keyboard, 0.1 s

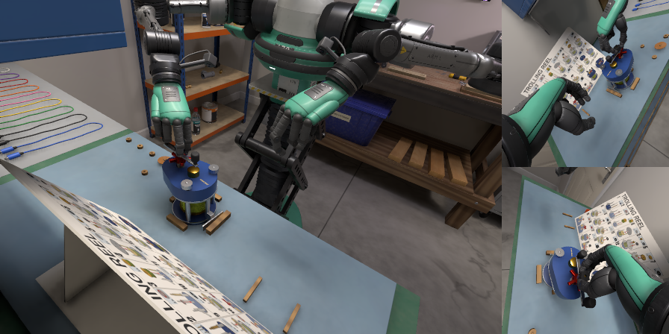R -121 336 496, 1 100 -2, 36 -2 -93, 14, tips 16 33 124, 23 60 125, 7 64 125, -10 40 60, -21 40 54. L 113 263 429, -3 100 -1, 90 3 43, 33, tips 15 -23 124, 23 -71 126, 6 -71 125, -10 -40 66, -21 -39 60. Base. Camera 525, 8 60 79, 99 -12 0

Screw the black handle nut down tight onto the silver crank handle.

R> e9 x14 little 0 1 -1
